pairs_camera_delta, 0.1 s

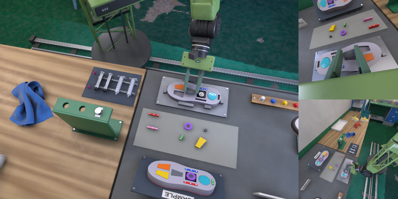R 153 -27 748, -19 97 16, -97 -21 16, 33. Base. Camera 723, -5 -43 -90

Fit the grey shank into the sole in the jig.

position x=+2 y=-1 z=+3 rotation rx=-0.1 ry=-0.5 rz=-1.2 grip=-8 | base forward=+0 left=+0 turn_left=+0.0
